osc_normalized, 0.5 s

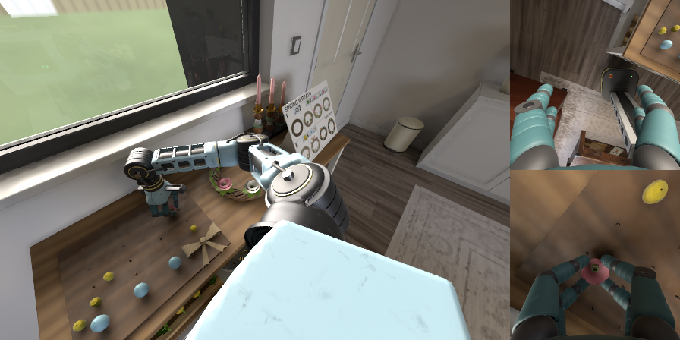R 500 -270 37, 0 0 -100, -41 91 0, 14, tips 19 -15 130, 19 16 130, -19 16 130, -19 -16 130. L 346 306 282, 0 0 -100, 0 -100 0, 112, tips 19 66 131, 19 -66 131, -19 -66 131, -19 66 131. Base. Head -67 45. Camera 85 -74 582, 27 -65 -71, -92 -39 0

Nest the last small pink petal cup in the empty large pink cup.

[-0.001, 0.000, 0.268, 0.000, 0.000, 0.000, 0.99, 0.000, 0.000, 0.000, 0.000, 0.000, 0.000, 0.000, 0.000, 0.000, 0.000, 0.000, 0.000, 0.000, 0.000, 0.000, 0.000, 0.000, 0.000, -1.00, 0.000, 0.000, 0.000, 0.000, 0.000, 0.000, 0.000, 0.000, 0.000, 0.000, 0.000, 0.000, 0.000, 0.000, 0.000, 0.000, 0.000]
